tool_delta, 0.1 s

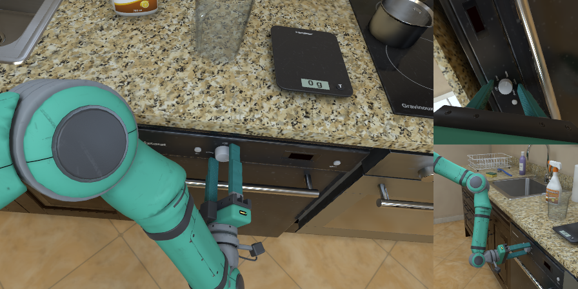R 85 566 342, 4 0 100, -50 87 2, 68. Camera 1342, 10 83 55, 99 -12 0

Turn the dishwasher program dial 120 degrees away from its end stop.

R500500494500500500500
